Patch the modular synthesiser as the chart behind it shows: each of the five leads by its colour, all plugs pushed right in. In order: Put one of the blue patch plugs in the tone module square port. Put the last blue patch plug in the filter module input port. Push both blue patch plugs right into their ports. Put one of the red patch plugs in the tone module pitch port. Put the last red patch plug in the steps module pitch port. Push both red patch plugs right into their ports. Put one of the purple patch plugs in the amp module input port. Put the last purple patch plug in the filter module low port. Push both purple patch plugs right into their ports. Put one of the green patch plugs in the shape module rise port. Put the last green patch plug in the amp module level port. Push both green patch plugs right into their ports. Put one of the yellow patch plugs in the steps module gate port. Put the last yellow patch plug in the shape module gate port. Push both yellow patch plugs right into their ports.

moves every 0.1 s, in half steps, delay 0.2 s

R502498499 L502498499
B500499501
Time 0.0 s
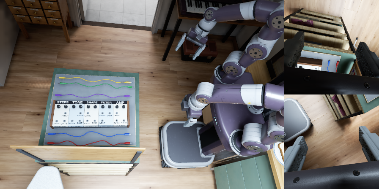C564 R585713414472592473407481532094e647621395 L577716329500600500503500400094e633624308

B500496504
L500500500 B501491507
B501485511
B502480515
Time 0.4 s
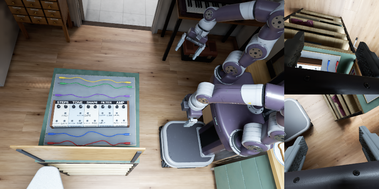C564 R585713414472592473407481531094e647621396 L578716329500600500504500400094e633624308

B502476519
B503472523
B503468526
B504463530
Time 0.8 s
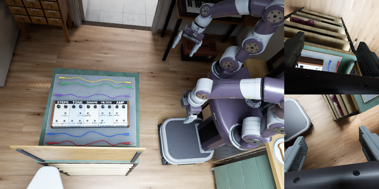C564 R581713419474592472406481527094e644621402 L577716334500600500509500400094e634624315

B504459533
B505455537
B505450540
B506447542
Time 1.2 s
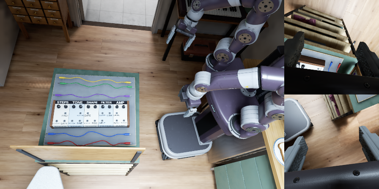C564 R572713427476592469403481518094e637621415 L577716342500600500518500402094e635624327

B506443545
B507441548
B508437551
B508435553
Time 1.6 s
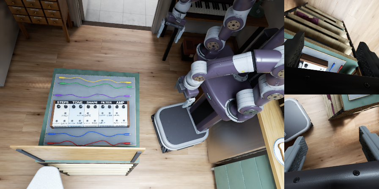C564 R560713437480592467402481506094e626621433 L575716354500600500530500405094e634624345

B508432554
B509430556
B509427558
B509427559
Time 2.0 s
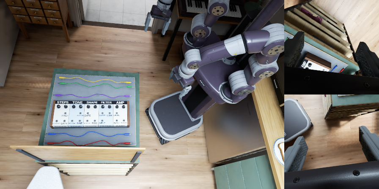C564 R540713449486592464402481489094e603621459 L569716369500600500546500411094e628624374

B510425561
B510423562
B510422563
B510423562
